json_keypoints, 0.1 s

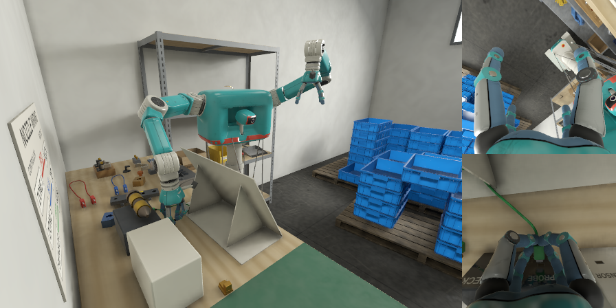R 502 -512 50, 0 5 -100, 78 -62 -3, 12, tips 0 -8 118, 5 0 116, 0 18 122, -19 0 122. L 466 131 433, 0 0 -100, 0 -100 0, 126, tips 0 73 123, 73 0 123, 0 -73 123, -73 0 123. Base. Camera 1203 -652 510, -84 44 -30, 47 89 -1
{"right": {"points": [502.0, -518.8, 170.0, 489.2, -502.2, 50.8, 514.6, -522.3, 49.6], "thumb": [0.0, -7.6, 118.2], "index": [5.1, 0.0, 116.4], "middle": [0.0, 18.2, 122.3], "ring": [-19.4, 0.0, 122.4]}, "left": {"points": [465.3, 131.7, 552.9, 465.9, 58.4, 433.1, 465.8, 204.4, 432.8], "thumb": [0.0, 72.7, 123.1], "index": [72.8, 0.0, 123.1], "middle": [0.0, -72.8, 123.1], "ring": [-72.8, 0.0, 123.1]}, "base": [0.0, 0.0, 0.000]}

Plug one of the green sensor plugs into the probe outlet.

{"right": {"points": [504.7, -521.2, 168.5, 496.6, -511.6, 48.8, 512.2, -524.0, 48.4], "thumb": [0.0, -4.1, 116.1], "index": [1.0, 0.0, 113.6], "middle": [0.0, -0.8, 112.3], "ring": [0.6, 0.0, 112.4]}, "left": {"points": [465.7, 131.5, 552.8, 466.2, 58.2, 432.9, 466.1, 204.3, 432.6]}}
